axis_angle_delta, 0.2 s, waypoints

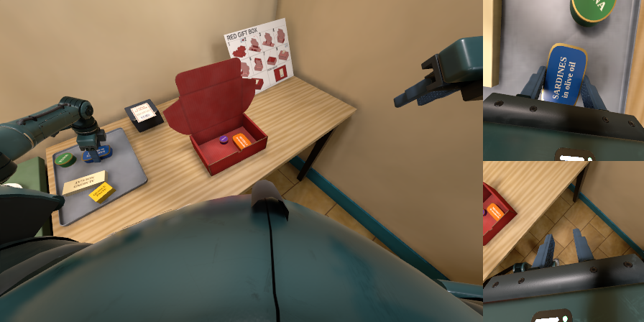R 420 -290 348, 48 0 -88, 15 -98 8, 33. L 431 638 19, -17 29 -94, 86 51 0, 58. Base. Head 7 55. Camera 101 9 533, 58 7 -81, 12 -99 0

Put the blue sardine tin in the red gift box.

right position: 0.0 0.0 0.0; rotation: -0.36 -0.44 -0.83 0.1
left position: 0.0 0.0 0.2; gripper: 4.8
base: 0.0 0.0 0.0
